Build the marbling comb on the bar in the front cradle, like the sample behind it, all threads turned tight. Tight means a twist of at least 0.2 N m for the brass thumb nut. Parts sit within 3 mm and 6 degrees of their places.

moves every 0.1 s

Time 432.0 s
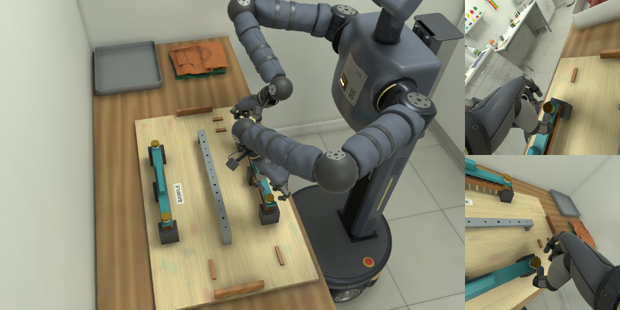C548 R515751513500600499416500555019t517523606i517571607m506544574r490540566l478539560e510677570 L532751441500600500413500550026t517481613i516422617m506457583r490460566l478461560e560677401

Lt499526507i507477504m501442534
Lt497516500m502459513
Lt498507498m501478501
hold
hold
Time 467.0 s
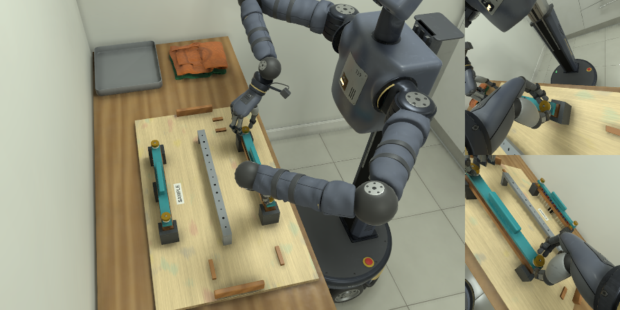C548 R514754513500600499421500439032t515523624i524571626m506571626r490540565l478539559e518685605 L532754440500600501441500419020t515471624i524437625m506436625r490457556l478458551e579684386

R500500500500497500500 Lt501482495i498509497m500508497
R500500500500496500500t500504500i500494500m500494500 Lt502480494m500509496
Rt500504500 Lt502480493i498510497m500510496
Rt500505499i499497499m500497499
Rt501514496i499493497m500494497r500500498l501500498
Rt501515495i499492497m499493496r500500497 L500499500499502500500t502480494
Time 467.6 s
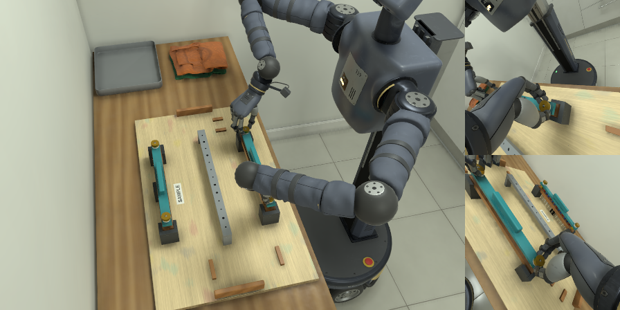C548 R514754513500600499423500436021t515528624i524564625m507563625r490541565l479539559e519684606 L532754440500600500441500419018t515470624i524437625m506436625r490457556l478458551e579684386

Rt501513496i499493498m499494497l501500497 L500499500499509500500
Rt501513496i499492498r500500497 L500499500500516500500
Rt501514496m500494498r500500497l501500498 L500500500500520500500
Rt501515496i498491498l500500498 L500500500500521500500t499479492i499512496
Rr500500497l500500498 L500500500500521500500t498476491i499513496m499511496e487497509
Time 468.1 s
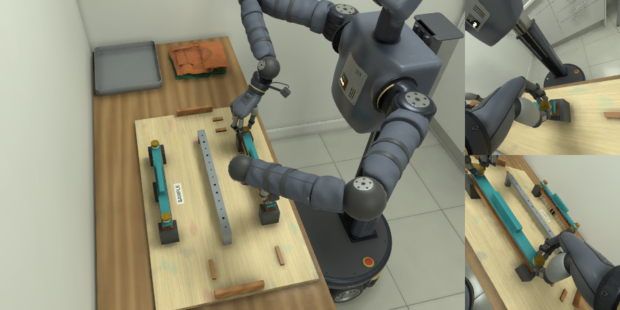C548 R514754513500600499423500436019t515529624i524564625m506562624r490540561l479539556e519685606 L532754440500600500424500435018t518470624i523437625m506437625r490457556l478458551e573684389

Rl500500498 L500500500500521500500t497473489i498514495m499513495
Rt501514497m500496499r500501497l500501498 L500499500500520500500t497473489i497514495m500513494
Rt500512497i499493498l500501498 L500499500500518500500t496473489
Rt500511497m500497499 L500500501499512500500t495473489
Rt500509497i499494498m500498499r499501499l500501499
